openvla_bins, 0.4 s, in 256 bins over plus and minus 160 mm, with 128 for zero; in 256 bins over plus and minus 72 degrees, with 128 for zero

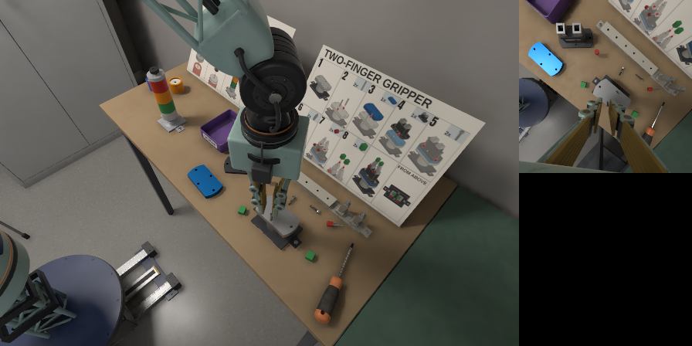R 22 71 651, 2 60 80, 97 18 -17, 18. Base. Camera 687, -1 -60 -80

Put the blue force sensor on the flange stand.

78 87 142 127 111 101 87 128 128 128
